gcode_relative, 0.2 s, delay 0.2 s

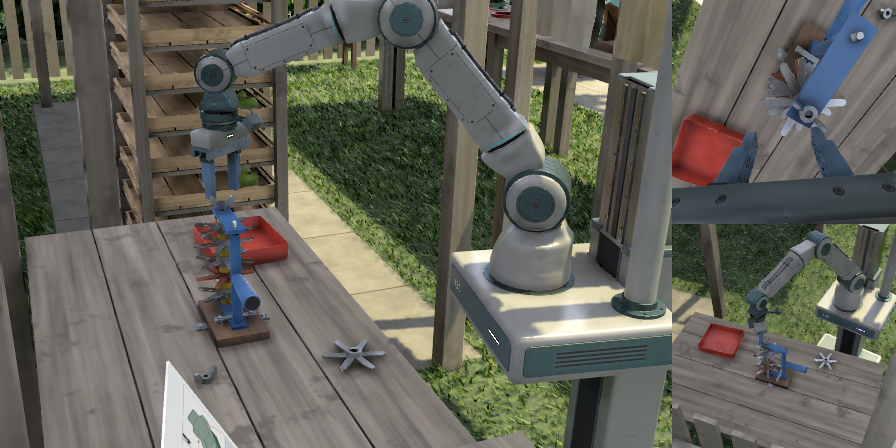R 603 -199 248, 0 0 -100, 70 72 0, 56. Camera 667 1321 791, -17 -91 -38, -98 18 1

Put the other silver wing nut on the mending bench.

G91 G1 X3.2 Y7.5 Z0.1 A0.0 B0.1 C0.3 S56.5
